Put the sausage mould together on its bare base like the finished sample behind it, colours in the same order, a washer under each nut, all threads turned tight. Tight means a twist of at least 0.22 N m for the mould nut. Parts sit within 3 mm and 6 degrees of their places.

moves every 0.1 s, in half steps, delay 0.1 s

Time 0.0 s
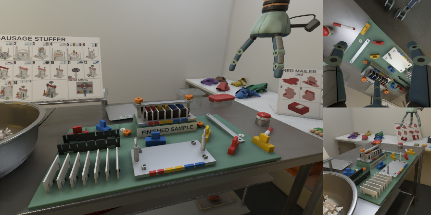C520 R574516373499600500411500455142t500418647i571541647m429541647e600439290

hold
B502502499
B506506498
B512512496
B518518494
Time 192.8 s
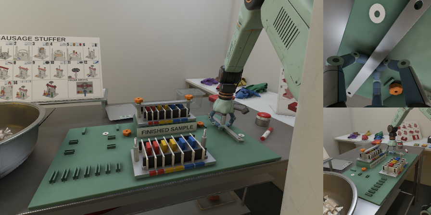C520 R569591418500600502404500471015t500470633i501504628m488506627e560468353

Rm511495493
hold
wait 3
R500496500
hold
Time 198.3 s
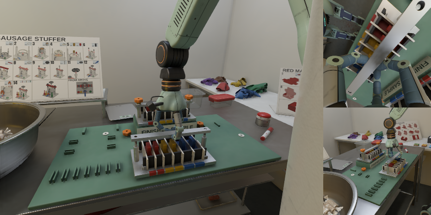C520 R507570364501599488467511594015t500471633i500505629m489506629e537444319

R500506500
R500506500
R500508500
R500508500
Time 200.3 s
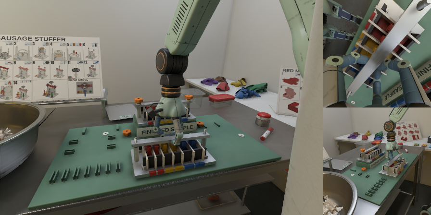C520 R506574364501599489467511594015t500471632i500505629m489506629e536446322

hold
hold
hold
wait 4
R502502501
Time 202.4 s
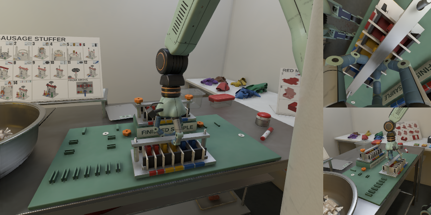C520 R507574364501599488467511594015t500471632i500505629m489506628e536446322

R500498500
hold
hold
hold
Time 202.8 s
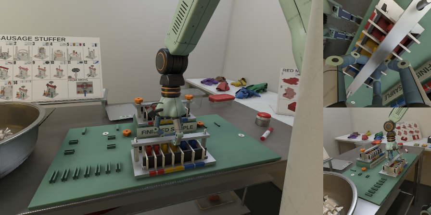C520 R507574364501599488467511594015t500471632i500505629m489506628e536446322

R500498500
hold
Rt500513494i487488485
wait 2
R500502500
R500506500
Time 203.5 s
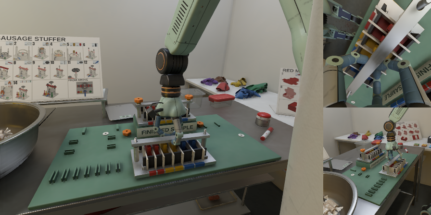C520 R507574364501599488467511594015t500471633i500505629m489506628e536446322

R500506500
R500498500
hold
hold
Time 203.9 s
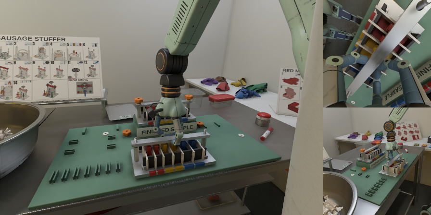C520 R507574364501599488467511594015t500471633i500505629m489506628e536446322

hold
R500498500
hold
hold
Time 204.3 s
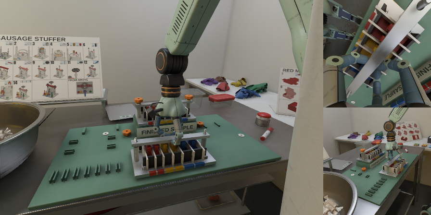C520 R507574364501599488467511594015t500471633i500505629m489506628e536446322

hold
R500500500
R500504500
R500508500
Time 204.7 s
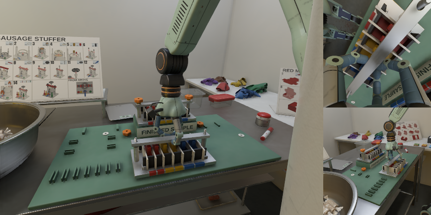C520 R507574364501599488467511594015t500471633i500505629m489506628e536446322

R500498500
hold
R500498500500500500500
hold
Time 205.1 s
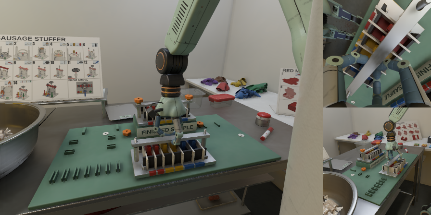C520 R507574364501599488467511594015t500471633i500505629m489506628e536446322

hold
hold
Rt500513494i487489485m510495492
R501502498t500506497i494494493m505497496
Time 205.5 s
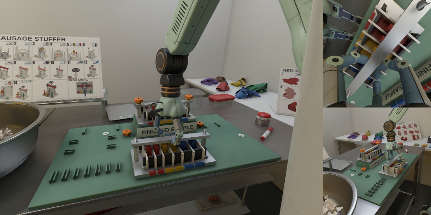C520 R507574364501599488467511594015t500471633i500505629m489506628e536446322

R501502496t500499500i499500500m500500501
R502500494t500498503i502501500m498501500
R502500494t500496506i504501500m496502500
R502500494t500492510i515506501m489506501
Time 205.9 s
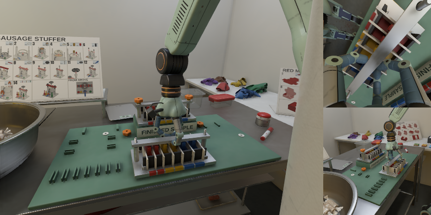C520 R507574364501599488467511594019t500469633i501507630m488507629e536446321

R501496496t500495505i527512501m486508502
R501486498t500499499i529512501m487507503
R502478501t500504493i520506501m494504502
R515470507t500506492i505500501
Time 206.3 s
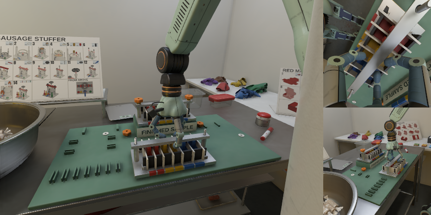C520 R507573363501599488467511594047t500463640i524517631m475514631e536445320

R531464515i497497501m500500501
R557468526503502500500
R579476536504504501500i497498501
R589486542503504500500
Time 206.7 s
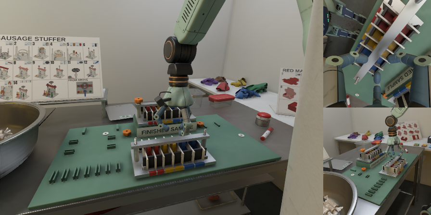C520 R514566367501599489467510594047t500469633i528516632m473516632e541443316

R593492545504502498500
R591494546504502498500
R593496545504502498500
R593500545504504498500
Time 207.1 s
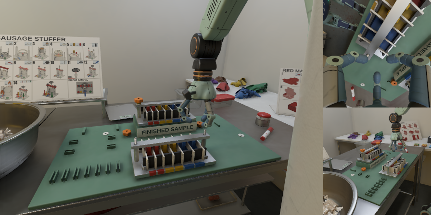C520 R534563376500600492469508595046t500469632i527515633m473516633e547442317

R593502545506504499500
R591504544506502499500
R593508545504502498500
R590514545504502498500
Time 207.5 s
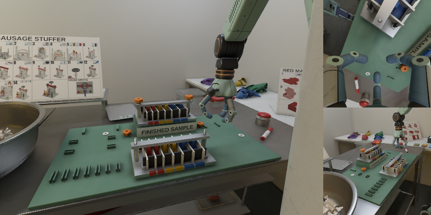C520 R555563386499600495472504596046t500469632i527515633m473516633e553444322

R590522545504504498500
R585532541504504498500
R579544539506502499500
R567562534
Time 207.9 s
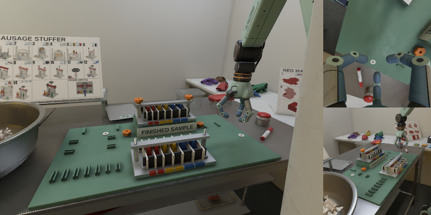C520 R575568396499600498474502596046t500469632i527515633m473516633e560449332

R552572525504502498500
R530566514
R511552506
R502530501
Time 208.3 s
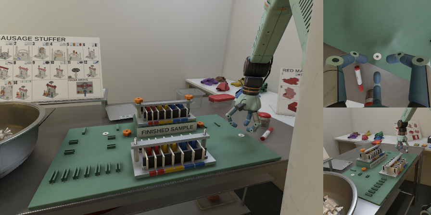C520 R587582401499600500475500597046t500469632i527515633m473516633e567458342

hold
hold
hold
hold
Rt500503500i496498500m504498500
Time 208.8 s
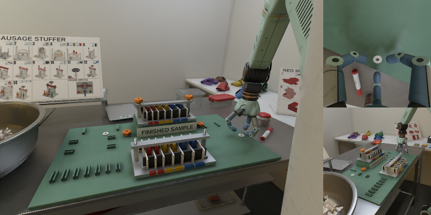C520 R587586401500600500475500597046t500469632i527515633m473516633e567459344

hold
Rm504498500
Rt500503500i498499499m502499499
Rt500506498i494496497m506497497
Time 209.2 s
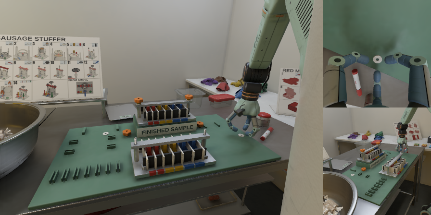C520 R587586401500600500475500597039t500472632i523514633m477514633e567459344

Rt500502499i497498499m503498499
Rt500503498i494496497m506496497
Rt500498502i503502502m497501502
Rt500498502
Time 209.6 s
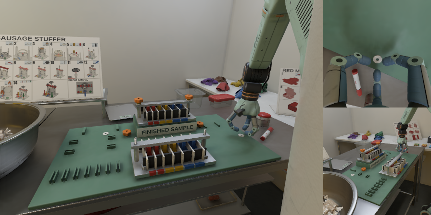C520 R587586401500600500475500597028t500476631i518510630m482510630e567459344

R500502500
R502506501t500499500
R502510501
R500510500
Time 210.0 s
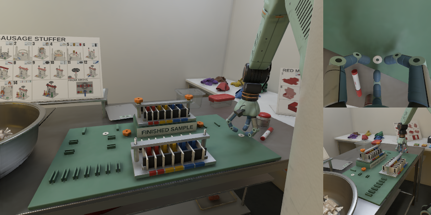C520 R587587402500600500475500597036t500474633i522513633m477513633e567460345

R499510502
R500510500
R500510500
R500510500
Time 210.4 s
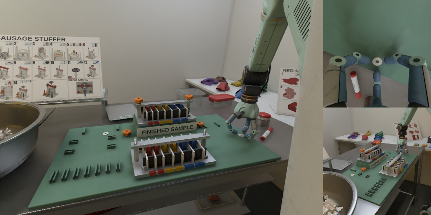C520 R587589402500600500475500597036t500474632i522513633m477513633e568461346

R500508500500498500500
R500508500
R500508500
R500500500
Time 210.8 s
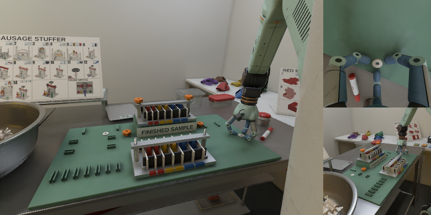C520 R587591402500600500474500597036t500474632i522513632m477512632e568462347

Rm500501500
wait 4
Rt500501500i499499500m501499500
Rt500505500i496497500m504497500
hold
Rt500504500i496497500m504498500
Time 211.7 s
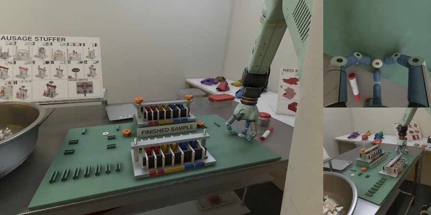C520 R587591402500600500474500597031t500477632i521512633m479512632e568462347

Rt500503500i495498500m504498500
Rt500503500i495498500m504498500
Rt500503500i495498500m504498500
Rt500504500i496497500m504498500
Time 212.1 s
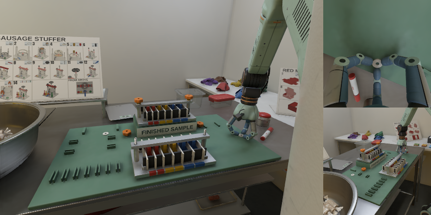C520 R587591402500600500474500597021t500481633i515509633m484509632e568462347

Rt500504500i496497500m504498500
Rt500500499i499499499m501499499
Rt500502498i496497497m504498497
R500504500t500502497i495497495m504497496
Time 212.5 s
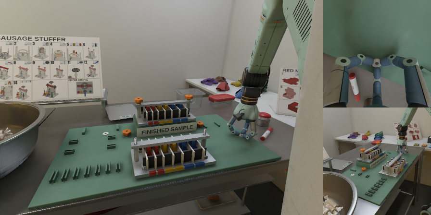C520 R587590402500600500474500597018t500482633i514508633m486508633e568462347

Rt500502498i497498497m503499498
Rm503498498
Rt500502499i497498498m502499499
hold
Ri496498498m503498499
R500502500
Rt500503499i495497497m504498498
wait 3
R493478496
R482456488
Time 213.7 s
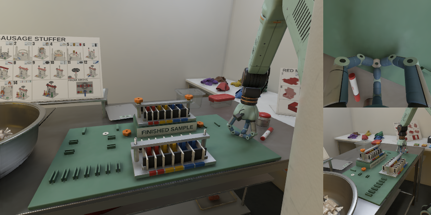C520 R587591402500600500474500597018t500482632i514508632m486508632e568462347

R456448472t500502499i497498499m502498499
R433452458
R422456449
R419460447i497498497m503498498
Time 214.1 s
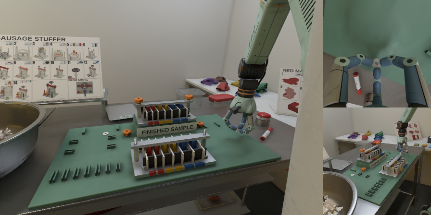C520 R578581396500600501474499597018t500482633i513508633m485508632e562454338

R418462448t500503498i496498497
R418464448m504498498
R417464447
R418464446
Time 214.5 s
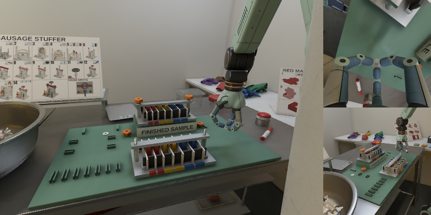C520 R560572385500600501474499597018t500482633i513508632m485508632e554445325

R418468448
R421472451
R441488462
R461504476
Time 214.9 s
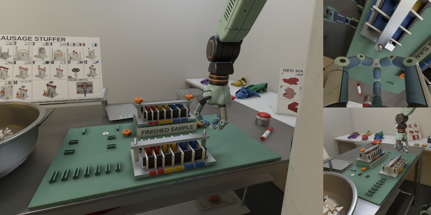C520 R541565373500600501474499597018t500482633i513508632m485508633e549440311

R480506489i497498498m503498498
Rt500502498i498498498
hold
Rt500502499
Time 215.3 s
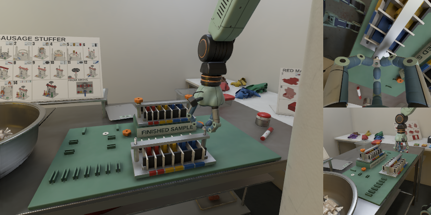C520 R536565369500600500474500597018t500482632i513508632m485508633e548439310

Rm502498498
hold
hold
R499500502
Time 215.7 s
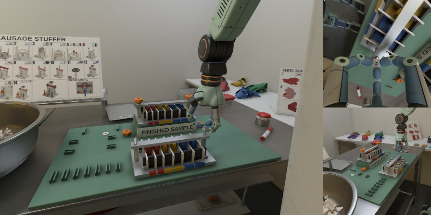C520 R536565370500600500474500597018t500481633i513507632m485508632e548439310

R497502503501502498500
R499504502503500497500
R500506500
R500508500
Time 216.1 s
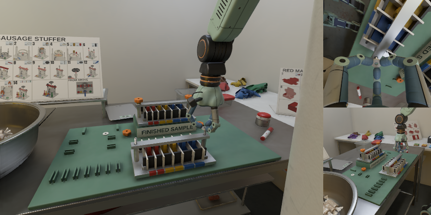C520 R536566370501600501474499597018t500481633i513507632m485508632e548439310

R502510501
R500498500
hold
hold
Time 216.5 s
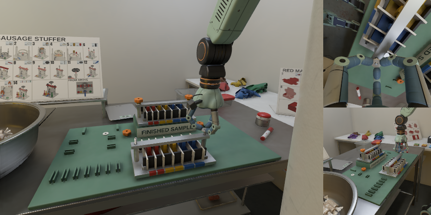C520 R536567370501600501474499597018t500481633i513507632m485508632e548439311

hold
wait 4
R500500503
R500502503
R500506500497502500500
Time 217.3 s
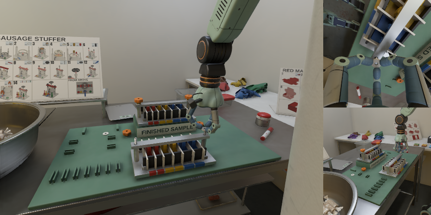C520 R536566370501600501474499597018t500481633i513507632m485508632e548439311

R500510500t500503498i498499500
R500510500498500499500
R500510500
R500510500497500500500t500503498i498498499
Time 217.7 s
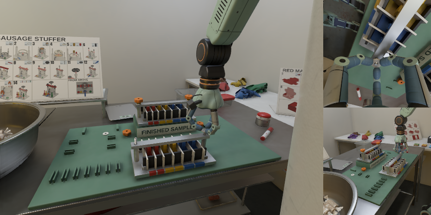C520 R536568370501600500475501597018t500481633i513507633m485508632e548440312

R500510500i498498498
R499508502
R500508500498500499500
R500508500t500504498i497498498m503498499
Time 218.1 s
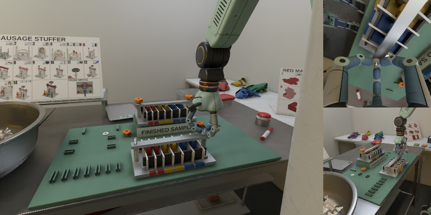C520 R536570370501600498475502597018t500481632i513507633m485508632e547441315

Rt500503498i498498498m502498499
Ri498498499
hold
hold
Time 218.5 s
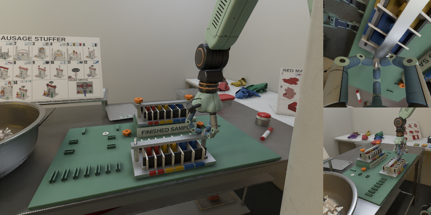C520 R536571370502600498475503597018t500481632i513507632m485508632e547441316

Rt500502499i499499499m501499499
Rt500501500i499500500m501500500
Rt500498500i501501500m499501500
Rt500496500i503502500m497502500
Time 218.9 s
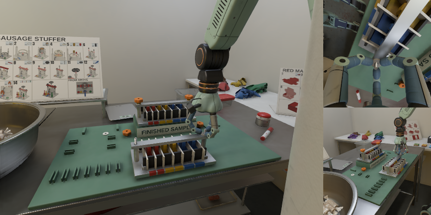C520 R536571370502600498475503597018t500481632i513507633m485507632e547441316

Rt500493500i508504500m494504500
Rt500494500i508505500m493505500
hold
hold
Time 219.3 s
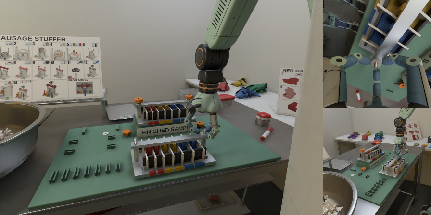C520 R536571370502600498475503597031t500475632i519511633m480511632e547441316

hold
hold
R500494500
R497470500
R485456506500502500500
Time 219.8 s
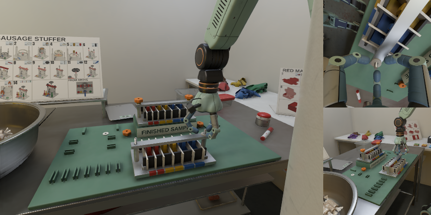C520 R536570370502600498475503597036t500474632i522513633m477513632e547441315

R450470516500508500500
R419492527500512500500
R404506532500514500500
R402512531502516501500
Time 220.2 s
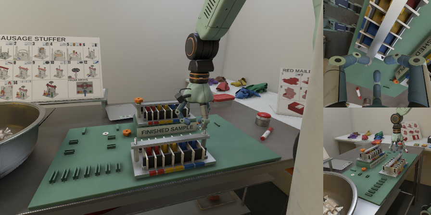C520 R526564373502600498480502598036t500474632i522513633m477513632e545441314

R405514531502516501500
R405514531502516501500
R404514532502514501500
R405514531500514503500
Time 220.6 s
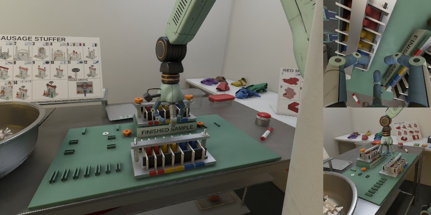C520 R504567380502600498492502600036t500474632i522513633m477513632e536447323

R405516531502516504500
R405516531503516503500
R405516531502514501500
R405516531502514501500
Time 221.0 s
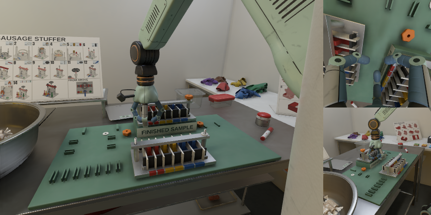C520 R483570387501600499504501600036t500474632i522513633m477513632e524455331

R404516532503516503500
R405516531503516503500
R405520531502514501500
R408526531502514501500
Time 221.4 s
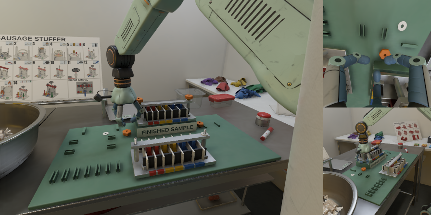C520 R462574393501600499515501599036t500474632i522513633m477513632e512467337

R412536529502514501500
R427542523500512503500
R452544515
R477538509503504503500
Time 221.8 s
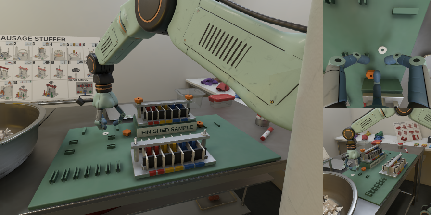C520 R443581399500600499525501597036t500474632i522513633m477513632e500485343

R492520504
R500504500
hold
hold
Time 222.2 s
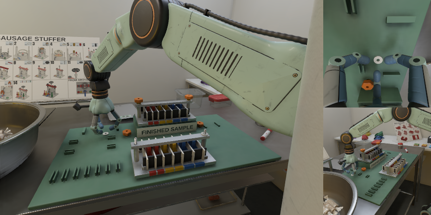C520 R440586400500600500527500596036t500474632i522513633m477513632e498490344

hold
hold
R500502503
R502506504
R502506504498498499500
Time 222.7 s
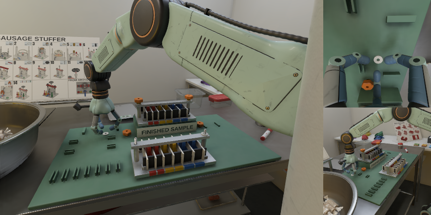C520 R440586400499600500527500596036t500474632i522513633m477513632e498490344

R502506501
R502508501
R502510501
R500510500
